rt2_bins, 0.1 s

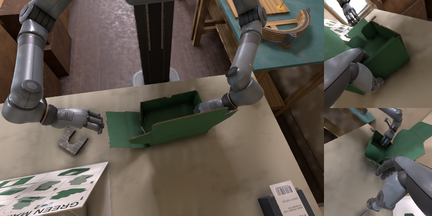R 518 -352 882, 3 14 -99, 15 98 14, 62, tips 17 7 123, 27 86 124, 6 87 124, -16 86 121. L 542 87 821, 0 -7 -100, 2 100 -7, 3, tips 16 -39 122, 25 -59 123, 6 -58 124, -14 -57 120. Base. Camera 827 -145 1520, -45 10 -89, 20 98 1

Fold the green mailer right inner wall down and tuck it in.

0 118 131 120 135 128 121 89 128 128 128 128 128 128 128 128 128 128 128 128 128 128 128 128 128 128 254 128 128 128 128 128 128 128 128 128 128 128 128 128 128 128
